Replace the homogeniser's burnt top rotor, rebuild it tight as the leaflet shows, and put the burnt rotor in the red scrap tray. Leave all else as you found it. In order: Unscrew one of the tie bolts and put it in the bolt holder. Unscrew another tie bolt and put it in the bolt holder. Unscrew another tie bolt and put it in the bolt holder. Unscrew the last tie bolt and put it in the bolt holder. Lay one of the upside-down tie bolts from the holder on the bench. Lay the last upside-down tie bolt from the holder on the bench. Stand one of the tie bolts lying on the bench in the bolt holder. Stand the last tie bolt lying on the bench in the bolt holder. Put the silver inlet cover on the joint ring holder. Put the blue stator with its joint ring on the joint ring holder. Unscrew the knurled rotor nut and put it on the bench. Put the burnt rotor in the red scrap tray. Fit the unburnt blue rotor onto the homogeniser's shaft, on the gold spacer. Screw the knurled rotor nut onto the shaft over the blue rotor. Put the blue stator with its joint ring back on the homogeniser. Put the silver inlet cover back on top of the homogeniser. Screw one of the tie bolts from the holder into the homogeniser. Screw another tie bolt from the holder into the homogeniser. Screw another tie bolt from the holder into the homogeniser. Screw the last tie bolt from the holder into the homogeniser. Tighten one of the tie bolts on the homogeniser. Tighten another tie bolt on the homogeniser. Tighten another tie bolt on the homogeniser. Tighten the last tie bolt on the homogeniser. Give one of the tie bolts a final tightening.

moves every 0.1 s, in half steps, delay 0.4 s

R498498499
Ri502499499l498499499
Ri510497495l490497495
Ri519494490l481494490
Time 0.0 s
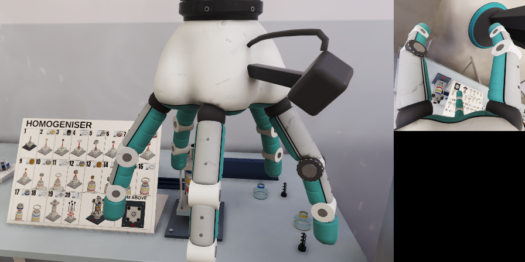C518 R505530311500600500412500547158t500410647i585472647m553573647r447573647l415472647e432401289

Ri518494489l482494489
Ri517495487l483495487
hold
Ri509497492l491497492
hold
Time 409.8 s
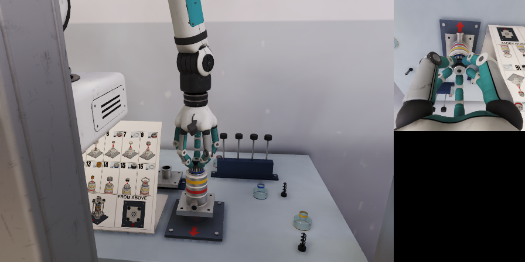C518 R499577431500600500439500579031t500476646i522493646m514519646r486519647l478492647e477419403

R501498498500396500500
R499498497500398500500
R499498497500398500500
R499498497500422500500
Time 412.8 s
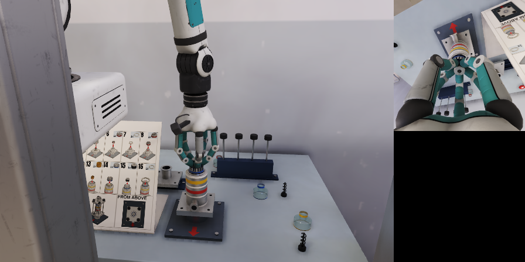C518 R499577431500600500493500600018t500483645i516494645m510514646r490513645l484495645e477419403

R499496497502606501500
R498496499502606501500
R498494499500606500500
R498494499500606500500
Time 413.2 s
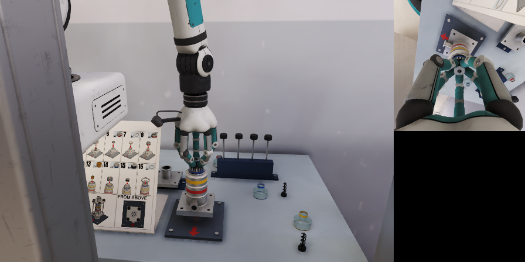C518 R499577431500600500565500576018t500483645i516494645m510514646r490513645l484495645e477419403

R498496499500606500500
R499494497500606500500
R499494497500606500500
R499496497500606500500
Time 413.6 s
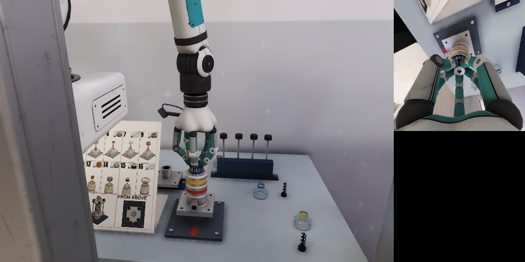C518 R499577431500600500600500507018t500483645i516494645m510514646r490513645l484495645e477419403

R499494497501604498500
R498494499501604498500
R500494500500606500500
R501494498500606500500
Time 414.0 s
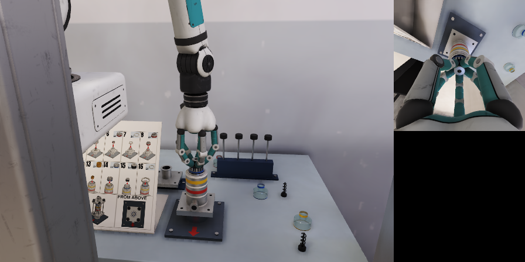C518 R499577431500600500569500428018t500483645i516494645m510514646r490513645l484495645e477419403

R501494498500606500500
R499494497500578500500
R499494497500536500500
Rt500511494i485508491m491486490r508486491l517501490
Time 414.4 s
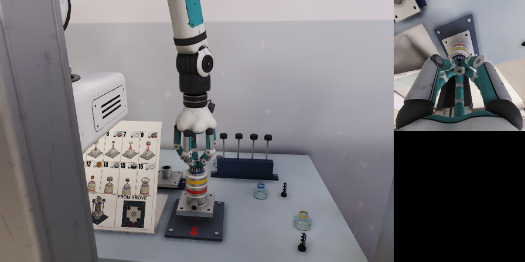C518 R499577431500600500499500400018t500483645i516494645m510514646r490513645l484495645e477419403

Rt500509495i489507493m493488492r506489493l514500492
R501494498501500498500
Rt500509495m493488493l514502492
Rt500506497i492504495m495492495r505492495l510501495
